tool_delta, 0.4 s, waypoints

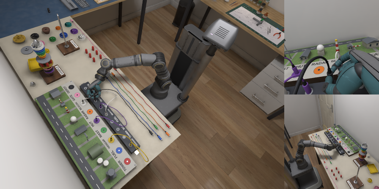R -158 924 537, 25 58 -78, -95 0 -30, 2, tips 15 28 90, 16 49 92, 6 38 54. Base. Camera 987, 11 84 53, 99 -13 0

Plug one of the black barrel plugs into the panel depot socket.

R497500502499494498498t501503498i500496499m500499500 B500500500
